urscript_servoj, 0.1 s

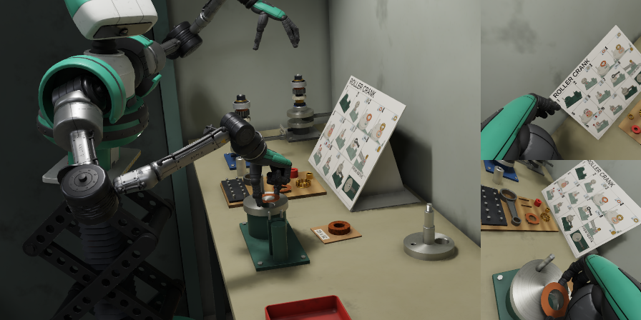R joints 31 59 -20 114 80 -71 -23, 472 -224 113, 1 1 -100, 58 82 2, 33, tips 15 10 124, 15 73 125, 6 44 65, -10 43 57, -22 41 52. L joints 105 71 -60 112 82 -94 38, 480 294 384, 0 -1 -100, -100 1 0, 96, tips 15 12 123, 21 -106 124, 4 -106 125, -13 -107 122, -28 -104 102. Torso joints 228. Base. Camera 581 -1564 660, -12 94 -32, 99 10 -8
servoj([0.5346, 1.0326, -0.3488, 1.9912, 1.3995, -1.2345, -0.4023]) # right
rq_move(166) # right
set_thumb([0.015, 0.010, 0.124]) # right
set_index([0.015, 0.073, 0.125]) # right
set_middle([0.006, 0.044, 0.065]) # right
set_ring([-0.010, 0.043, 0.057]) # right
set_little([-0.022, 0.041, 0.052]) # right
servoj([1.8336, 1.2401, -1.0421, 1.9491, 1.4346, -1.6430, 0.6564]) # left
rq_move(0) # left
set_thumb([0.015, 0.012, 0.123]) # left
set_index([0.021, -0.106, 0.124]) # left
set_middle([0.004, -0.106, 0.125]) # left
set_ring([-0.013, -0.107, 0.122]) # left
set_little([-0.028, -0.104, 0.102]) # left
set_torso([0.228])
set_base([0.000, 0.000, 0.0000])

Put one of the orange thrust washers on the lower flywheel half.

servoj([0.5191, 1.0368, -0.3457, 1.9861, 1.4008, -1.2225, -0.4150]) # right
rq_move(206) # right
set_thumb([0.015, 0.018, 0.124]) # right
set_index([0.015, 0.066, 0.124]) # right
set_ring([-0.011, 0.043, 0.057]) # right
set_little([-0.021, 0.041, 0.052]) # right
set_base([0.000, 0.000, -0.0003])
